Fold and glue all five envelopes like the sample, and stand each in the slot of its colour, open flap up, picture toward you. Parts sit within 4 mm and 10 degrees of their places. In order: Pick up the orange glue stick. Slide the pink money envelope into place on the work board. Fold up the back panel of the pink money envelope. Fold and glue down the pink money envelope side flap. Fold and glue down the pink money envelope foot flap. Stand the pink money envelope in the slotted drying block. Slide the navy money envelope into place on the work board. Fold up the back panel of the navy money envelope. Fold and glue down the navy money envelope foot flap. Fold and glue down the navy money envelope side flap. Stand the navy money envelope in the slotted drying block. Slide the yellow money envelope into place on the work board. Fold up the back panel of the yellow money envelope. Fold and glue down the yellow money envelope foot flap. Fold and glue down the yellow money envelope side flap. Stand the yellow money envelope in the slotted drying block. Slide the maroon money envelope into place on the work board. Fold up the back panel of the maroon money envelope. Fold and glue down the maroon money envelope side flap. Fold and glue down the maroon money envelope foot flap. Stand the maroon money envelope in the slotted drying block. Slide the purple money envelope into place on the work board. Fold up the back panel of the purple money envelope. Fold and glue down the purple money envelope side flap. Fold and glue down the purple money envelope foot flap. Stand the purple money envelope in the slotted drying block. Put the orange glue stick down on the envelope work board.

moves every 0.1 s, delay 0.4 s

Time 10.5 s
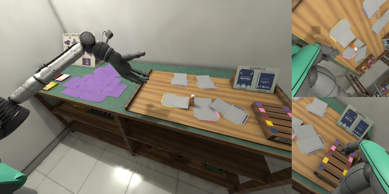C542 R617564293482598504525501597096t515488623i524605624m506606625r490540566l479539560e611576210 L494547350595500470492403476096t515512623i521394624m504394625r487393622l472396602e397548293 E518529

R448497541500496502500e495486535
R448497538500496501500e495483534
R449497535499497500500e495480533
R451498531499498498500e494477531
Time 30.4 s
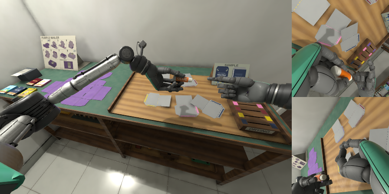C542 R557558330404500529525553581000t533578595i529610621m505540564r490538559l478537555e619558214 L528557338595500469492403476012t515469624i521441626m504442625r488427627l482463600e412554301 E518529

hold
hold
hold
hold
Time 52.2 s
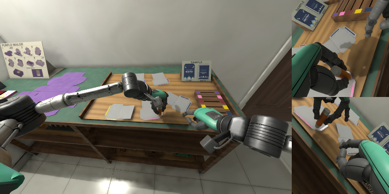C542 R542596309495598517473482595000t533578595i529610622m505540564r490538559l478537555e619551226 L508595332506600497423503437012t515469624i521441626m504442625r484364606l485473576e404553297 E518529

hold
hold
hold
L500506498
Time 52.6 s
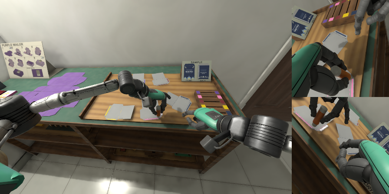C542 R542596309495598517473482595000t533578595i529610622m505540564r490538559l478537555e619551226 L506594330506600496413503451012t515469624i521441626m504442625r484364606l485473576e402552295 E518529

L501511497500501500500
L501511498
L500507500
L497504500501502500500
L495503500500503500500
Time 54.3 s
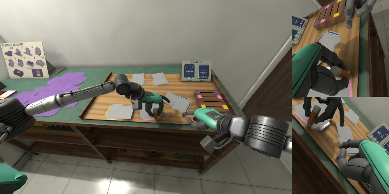C542 R542596309495598517473482595000t533578595i529610622m505540564r490538559l478537555e619551226 L503597329506600495407504464012t515468624i521441626m504442625r484364606l485473576e399552293 E518529

L493503500500504501500
L493503500500505501500
L493503500500504500500
L494503500499504500500
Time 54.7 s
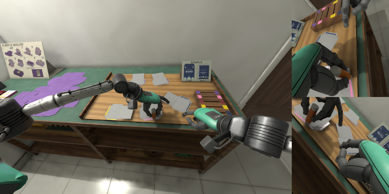C542 R542596309495598517473482595000t533578595i529610622m505540564r490538559l478537555e619551226 L501597329505600495405504470012t516468624i521441626m504442625r484364606l485473576e398551293 E518529

L493503500499505501500
L494503499500505501500
L494503499500504501500
L494503500500504500500
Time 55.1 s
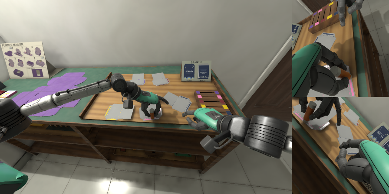C542 R542596309495598517473482595000t533578595i529610622m505540564r490538559l478537555e619551226 L499597329505600495403504476012t516468624i521441626m504442625r484364606l485473576e397551292 E518529

L493503500499504500500
L493503500499505501500
L494504500500505501500
L494503499500504500500
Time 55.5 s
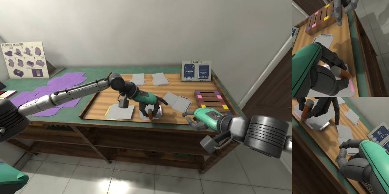C542 R542596309495598517473482595000t533578595i529610622m505540564r490538559l478537555e619551226 L497597329504600495402503483012t515468624i521441626m504442625r484364606l485473576e396551291 E518529

L494503499500504500500
L494503500499505501500
L494503500499505501500
L494503500500504501500
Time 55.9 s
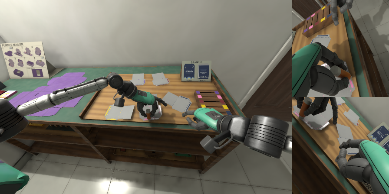C542 R542596309495598517473482595000t533578595i529610622m505540564r490538559l478537555e619551226 L495598329504600494401503490012t516468624i521441626m504443625r484364606l485473576e396551291 E518529

L493503500500504500500
L493503499500504500500
L493503499500505501500
L494502500499505501500
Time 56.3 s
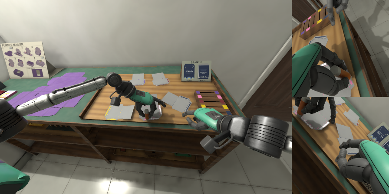C542 R542596309495598517473482595000t533578595i529610622m505540564r490538559l478537555e619551226 L493597328503600494400503496012t516468624i521441626m504442625r484364606l485473576e395551290 E518529

L496494500e499495501
L497486500500501501500e499492501
L495483499501501507500
R498499503499499500500 L492485499502501513500
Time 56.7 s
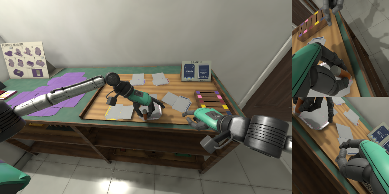C542 R542596309495598517473482595000t533578595i529610622m505540564r490538559l478537555e619551226 L490598328503600494400503502012t516468624i521441626m504442625r484364606l485473576e395551290 E518529

R490501520498494502500 L490488498503502516500
R482501540497489505500 L489490499503502517500
R477501551496486507500 L489493499503502517500
R476501553496486507500 L488495499503502517500
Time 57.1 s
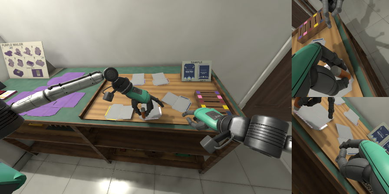C542 R542596309495598517473482595000t533578595i529610622m505540564r490538559l478537555e619551226 L488593328499600494400499505012t515469624i521441626m504442625r484364606l485473576e395548290 E518529

R476500552496486506500 L488498498502502517500
R476501551496486506500 L489500498502502517500
R477505551497486506500 L489501498503502517500
R478510551497487506500 L489501498503502516500
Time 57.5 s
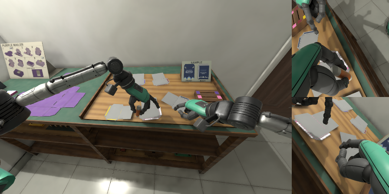C542 R535597323487599511462485591000t533578595i529610622m505540564r490538559l478537555e614552238 L483589327475597499403475507012t515469624i521441626m504442625r484364606l485473576e399546295 E518529

R479513545497488506500 L490501498503502514500
R481515539498489505500 L491502499502502513500
R485514530499492504500 L492501499502501511500
R492508516500496502500 L496500499
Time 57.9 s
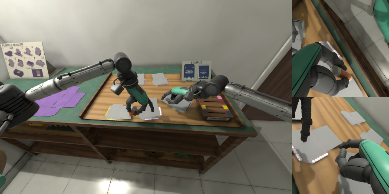C542 R524598344477597500444487582000t533578595i529610622m505540564r490538559l478537555e599554257 L477589327452587503413452508012t515469624i521441626m504442625r484364606l485473576e404544299 E518529

R498502504 L499500499500500502500
hold
hold
hold
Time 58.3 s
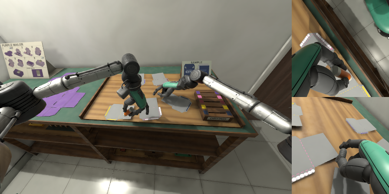C542 R516603360470595491433486573000t533578595i529610622m505540564r490538559l478537555e577557270 L472589327436576507424436508012t515469624i521441626m504442625r484364606l485473576e408544301 E518529

hold
L500500499
hold
L500500499
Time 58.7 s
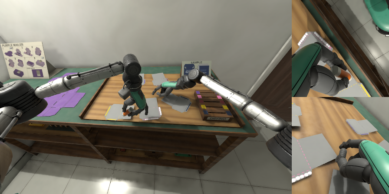C542 R516604361470595491432485572000t533578595i529610622m505540564r490538559l478537555e575557271 L472589327435575507425434508012t515469624i521441626m504442625r484364606l485473576e408544301 E518529

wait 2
R499506500 L498508496508500499500e491498495
R498512499500499501500 L497516492514501498500
R498512497 L497518493511501498500
R500508496 L499515497504500499500
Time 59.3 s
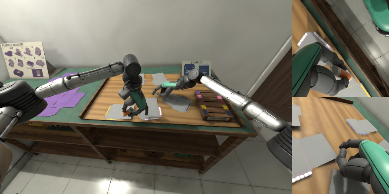C542 R516604361470595491433485572000t533578595i529610622m505540564r490538559l478537555e575557271 L472589327435575507425434508012t515469624i521441626m504442625r484364606l485473576e408544301 E518529

R501505494 L500509500
R501503493 Lr499498499l499499496
R501499494
R501495495 Lr498498499l500499496
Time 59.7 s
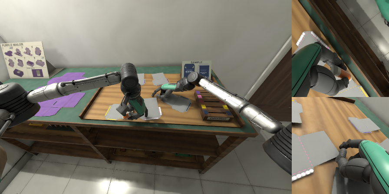C542 R515608361469595491432485572000t533578595i529610622m505540564r490538559l478537555e574559270 L471594325436575518424435500012t515469624i521441626m504442625r484364606l485473576e404544299 E518529

R500491494e511494498 Lr497496497l500499495
R500488492 Lr496495496
R501485489 Lr495493494l499499496
R501484486i502496501
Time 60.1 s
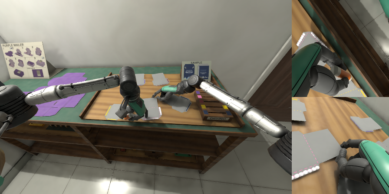C542 R515609358469595492432485572000t533578595i528611621m505540564r490538559l478537555e577561269 L472596325438576519422437499012t515469624i521441626m504442625r485366608l484472573e403545298 E518529

R502484483
R502486480i502495502
R502490477i501495502
R501493475499500500500i500499501
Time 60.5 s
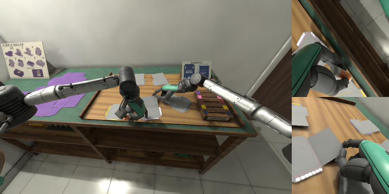C542 R516604355469595492433484572000t533578595i528613620m505540564r490538559l478537555e582559267 L471596325439577519422438499012t515469624i521441626m504442625r484366608l484471568e402545298 E518529

R502498474i499501500
R502502474i499502499e518499485
R502506475e516500485
R501509478499499501500e513502487 L500502499
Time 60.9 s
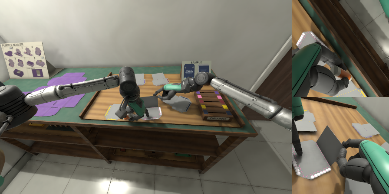C542 R516597347470595492432484572000t533578595i530609622m505540564r490538559l478537555e591557262 L471596325438576519422437499012t515469624i521441626m504442625r479359602l483471566e402545298 E518529

R501508485 L499495498
R501505493 L498487495r502502502l499498496
R500502497 L496481490r502502502
R500503496 L494480486l499498496
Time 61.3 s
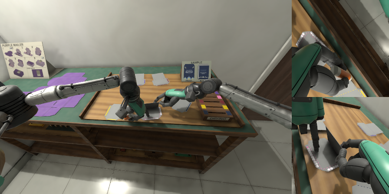C542 R517598336470595492433485572000t533578595i529610621m505540564r490538559l478537555e599557256 L471596325438576519422437499012t515469624i521441626m504442625r479358601l483471566e403545298 E518529

R500506494 L493483487l499498496
R500511494 L492488491l499498496
R500515494 L495493496l499498497
R500516496 L498498500499500500500
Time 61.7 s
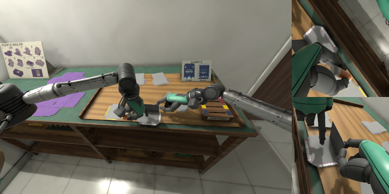C542 R517600331469595491432485572000t533578595i529610621m505540564r490538559l478537555e601557253 L470591322437575518423436499012t515469624i521441626m504442625r480360603l482469563e402543297 E518529

R500515497 L503500506494501501500
R500512499 L506501512489503501500
R501507500 L507502516487504501500
R501503499 L507503517487504501500
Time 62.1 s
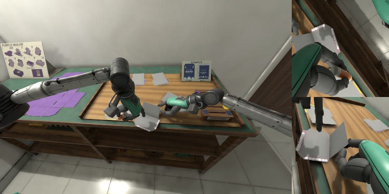C542 R517605329469595491432485572000t533578595i529610621m505540564r490538559l478537555e602559251 L468586319436575518424435500012t515469624i521441626m504442625r481360603l481467559e400541296 E518529

R500502493 L507502517488504501500
R500502486 L507502516488504501500e520500511
R500501482i499497501 L507502516487504501500e521499511
R501501483i499496502 L506503515488504501500
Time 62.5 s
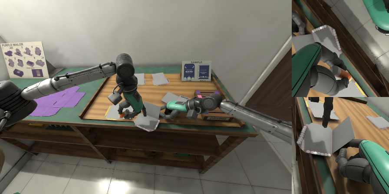C542 R517609328469595491432485572000t533578595i530611621m505540564r490538559l478537555e601561251 L469587323436576511425435511012t515469624i521441626m504442625r481360603l481466558e404542299 E518529

R501501489 L505509509493503501500
Ri500495502 L503515503
L501516500
R499500499i500494503 L500513500
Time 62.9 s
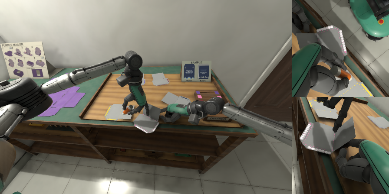C542 R518610324469595491432484572000t533578595i529613620m505540564r490538559l478537555e604561248 L472588329435576500427438527012t515469624i521441626m504442625r481360603l481466558e413543304 E518529

R499493499i500494503 L500508500l499497497
R498487499500501499500 Lr498499499
R495487493504505497500i500497500 Lr496498498l499497497
R490492485509510495500i500499500 Lr496497497
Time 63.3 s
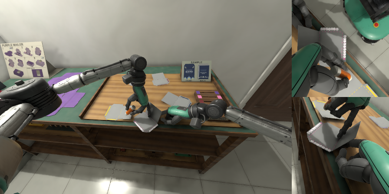C542 R518610321469595491432484572000t533578595i529612620m505540564r490538559l478537555e605561246 L474593332435576496428439533012t515469624i521441626m504442625r481360603l481466558e417545305 E518529

R487496479511512494500 Lt501489497i499508498m500504499r495497496
R485497478512512494500i502503499e503508491 Lr493500499
R485500478512512494500i503505498
R484502479512511494500i504505498
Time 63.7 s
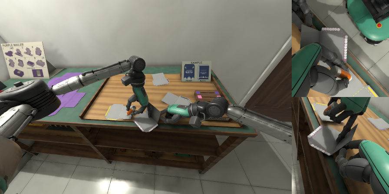C542 R517606320471596494434484574000t533578595i528606623m505540564r490538559l478537555e606559246 L474594332437578497426441533012t515469624i521441626m504442625r484362605l480463555e416546305 E518529

R483503479512511495500
R484504480513512494500i505504498
R485505480513512494500i505504498
R486504482512511494500e479526500
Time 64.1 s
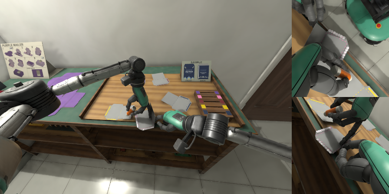C542 R513605313481597515448477582000t533578595i525607623m505540564r490538559l478537555e608563242 L474594332437578497426442533012t515469624i521441627m504442626r485359602l480463555e415546305 E518529

R492502489507508497500i499500500e486515501
R497500496i498499501
Ri498498501
R500501500
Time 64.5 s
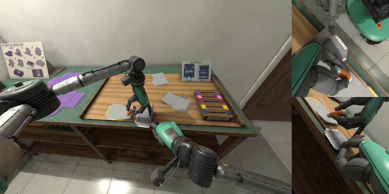C542 R507607305494594535461466585000t533578595i530611621m505540564r490538559l478537555e601575239 L474594332437578497426442533012t515469624i521441627m504442626r482358601l480463555e415546305 E518529

hold
hold
R500501501
hold
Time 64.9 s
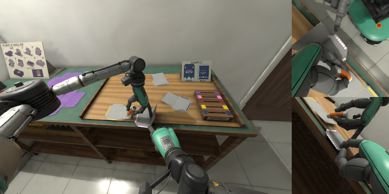C542 R505607302499591541466461586000t533578595i529610621m505540564r490538559l478537555e598579240 L474594332437578497426442533012t515469624i521441627m504442626r482358601l480463555e416546305 E518529

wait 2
R493501500501506499500 L500494500
R485502499501512499500 L500486502
R481502498501515500500 L495485513r499501501
R483501497501514500500 L489491521
R489500498501509500500 L491496516
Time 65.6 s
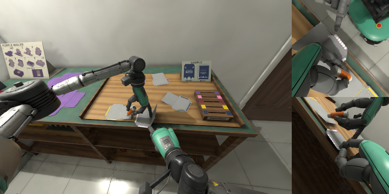C542 R505608303499591541466461586000t533578595i529610621m505540564r490538559l478537555e598579240 L474594332437578497426441533012t515469624i521441627m504442626r481358601l480463555e416546305 E518529

R496500499
L500499501
hold
L500500500
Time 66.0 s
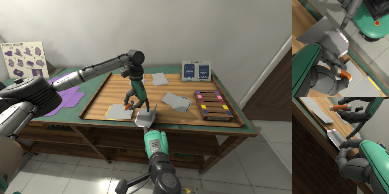C542 R498609301507591541484460590000t533578595i529610621m505540564r490538559l478537555e584587243 L472589337435576496427440533012t515469624i521441627m504442626r478360602l480463555e417544306 E518529

hold
hold
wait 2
R502500507 L497505498
R504502515e503495505 L494510497
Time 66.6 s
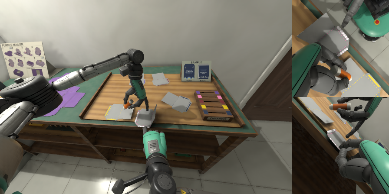C542 R498609301508591541485460590000t533578595i529610621m505540564r490538559l478537555e582588244 L471589338435576497428439533012t515469624i521441627m504442626r478360602l480463555e418544306 E518529

R505504517e503494505 L494512498
R505504514 L498510499
R506503507 L500506499
R508502502
R513501503499498501500
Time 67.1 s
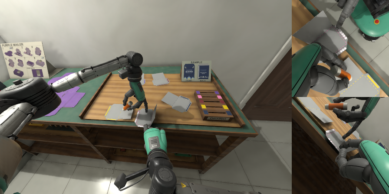C542 R499609305508591541485460591000t533578595i529610621m505540564r490538559l478537555e582587245 L470591337435576497428439533012t515469624i521441627m504442626r478360602l480463555e416544305 E518529

R518500507497495502500
R520499510497494502500 Lr500499499
R520499511497494502500
R518499513497494502500i499500500 Lr499498498
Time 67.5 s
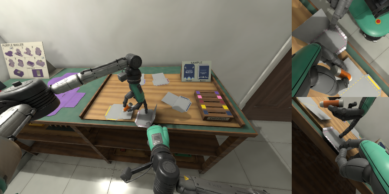C542 R502611308508591541485460590000t533578595i529610621m505540564r490538559l478537555e585586245 L470593338436577497427440532012t515469624i521441627m504442626r479361603l480463555e415545305 E518529

R516499515496493502500
R515499517496493502500e516482501
R513499517496494501500
R511499518497494501500
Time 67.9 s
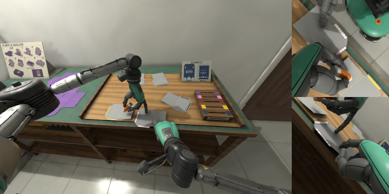C542 R510610312502593538478464590000t533578595i529610621m505540564r490538559l478537555e594581241 L470593338436577497427440532012t515469624i521441627m504442626r479361603l480463555e415545305 E518529

R509498519497493502500
R508498520496493502500
R506498521496494501500
R503499521497494501500
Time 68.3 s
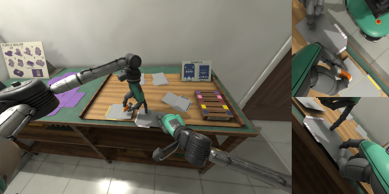C542 R516610319497595532470468590000t533578595i528610621m505540564r490538559l478537555e601574241 L470593338436577497427440532012t515469624i521441627m504442626r479361603l480463555e415545305 E518529

R501499521497493501500
R500499520496493501500
R498498519497494501500
R498499512
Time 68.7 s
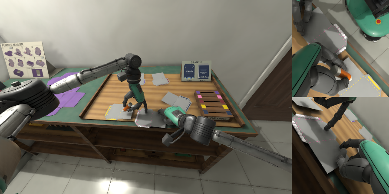C542 R518609327492596527461472588000t533578595i528610621m505540564r490538559l478537555e602569244 L470593338436577497427440532012t515469624i521441627m504442626r479361603l480463555e415545305 E518529

R499499504499499500500
hold
hold
hold
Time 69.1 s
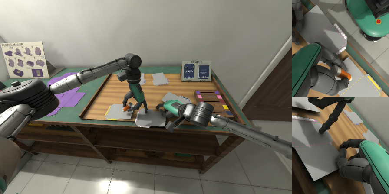C542 R518609335488597521454476585000t533578595i528610621m505540564r490538559l478537555e601565249 L470593338436577497427440532012t515469624i521441627m504442626r479361603l480463555e415545305 E518529

R503485488499500499500e509490496
R506471474498500498500e516483492
R505474461496501497500e517485487
R503488452494501496500e514491486
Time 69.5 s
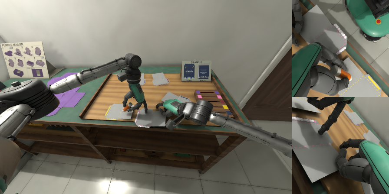C542 R517608335488597521453476585000t533578595i528610621m505540564r490538559l478537555e600564250 L470593338436577497427440532012t515469624i521441627m504442626r479361603l480463555e415545305 E518529

R503494448492501495500
R503499447492501494500
R501509453494501495500
R500520462495501496500
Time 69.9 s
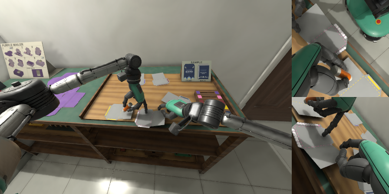C542 R519600323492598517453481586000t533578595i528610621m505540564r490538559l478537555e605560247 L470593338436577497427440532012t515469624i521441627m504442626r479361603l480463555e415546305 E518529

R500516478
hold
hold
hold
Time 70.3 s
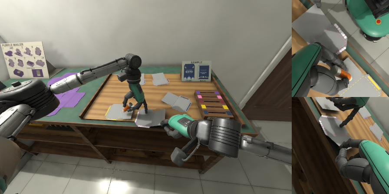C542 R520602302499600509454492588000t533578595i528610621m505540564r490538559l478537555e610559241 L470593338436577497427440532012t515469624i521441627m504442626r479360603l480463555e415545305 E518529

hold
R495496504
R491492507
R494494509
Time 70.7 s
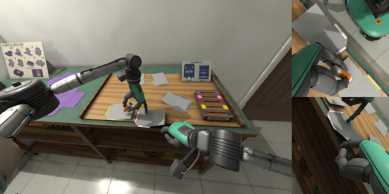C542 R520605299500600507454494589000t533578595i528610621m505540564r490538559l478537555e610560239 L470593338436577497427440532012t515469624i521441627m504442626r479360603l480463555e415545305 E518529

R501498512
R512500518500498501500e505492498
R522501525500496503500e510489491
R525501530500496503500i500501500e509490492
